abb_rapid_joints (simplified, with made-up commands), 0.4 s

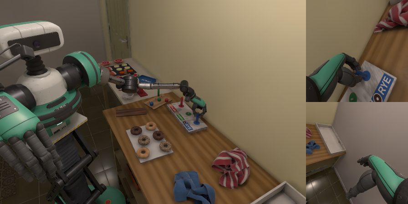R joints -5 132 36 100 117 -71 33, 447 -262 537, 0 0 -100, 100 0 0, 96, tips 15 -12 123, 21 106 124, 4 106 125, -13 107 122, -28 104 102. L joints 25 51 2 62 42 -58 3, 512 626 92, 0 2 -100, -91 -42 0, 14, tips 16 -32 124, 24 -60 125, 5 -61 124, -10 -40 57, -22 -41 52. Torso joints 372. Base. Camera 785 -367 841, -44 71 -55, 85 53 0
T_ROB_R: MoveAbsJ [-5.3,131.8,35.9,100.2,117.1,-70.9,33.2], v10, fine, tool0;
T_ROB_R: g_MoveTo 96.0;
T_ROB_R: Set_thumb [14.9,-12.0,123.1];
T_ROB_R: Set_index [21.1,105.6,124.2];
T_ROB_R: Set_middle [3.9,106.3,125.3];
T_ROB_R: Set_ring [-12.5,106.7,121.6];
T_ROB_R: Set_little [-28.2,104.3,102.2];
T_ROB_L: MoveAbsJ [24.6,50.5,1.8,61.9,41.7,-58.3,2.8], v10, fine, tool0;
T_ROB_L: g_MoveTo 14.0;
T_ROB_L: Set_thumb [15.8,-31.9,124.3];
T_ROB_L: Set_index [24.1,-60.4,124.7];
T_ROB_L: Set_middle [5.3,-61.3,124.3];
T_ROB_L: Set_ring [-9.7,-40.4,57.4];
T_ROB_L: Set_little [-21.6,-41.1,51.6];
Set_torso [372.0];
Set_base [0.0,0.0,0.0];

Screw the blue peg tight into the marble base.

T_ROB_L: MoveAbsJ [33.1,42.5,-3.4,61.1,6.9,-75.7,55.3], v100, fine, tool0;
T_ROB_L: g_MoveTo 17.0;
T_ROB_L: Set_thumb [15.8,-30.9,123.3];
T_ROB_L: Set_index [24.1,-63.3,125.7];
T_ROB_L: Set_middle [6.3,-62.8,125.4];
T_ROB_L: Set_ring [-9.7,-40.4,61.4];
T_ROB_L: Set_little [-20.6,-38.1,54.7];
Set_base [-0.1,0.0,0.0];
